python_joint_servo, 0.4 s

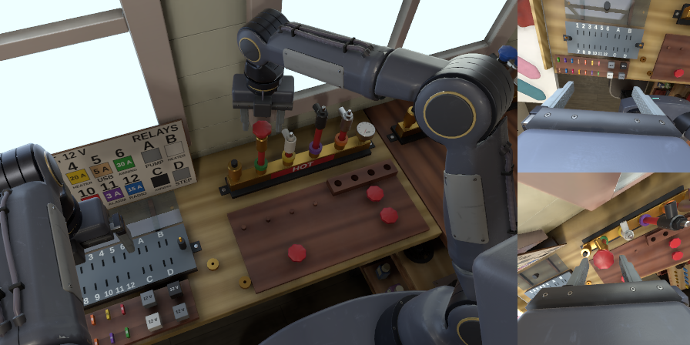R joints -31 46 -5 66 -15 78 54, 534 -7 213, 0 0 -100, -38 -92 0, 56. L joints 1 -5 -8 102 -21 80 -6, 337 350 278, 0 0 -100, 0 -100 0, 110. Torso joints 496. Base. Camera 38 193 884, 49 -19 -85, -35 -94 1
right.servo_j([-0.536, 0.804, -0.090, 1.147, -0.255, 1.355, 0.938])
right.gripper.move(0.056)
left.servo_j([0.015, -0.090, -0.147, 1.785, -0.364, 1.399, -0.108])
left.gripper.move(0.110)
torso.move(0.496)
base.move(0.000, 0.000, 0.000)

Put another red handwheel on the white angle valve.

right.servo_j([-0.575, 0.685, -0.061, 1.333, -0.276, 1.309, 1.023])
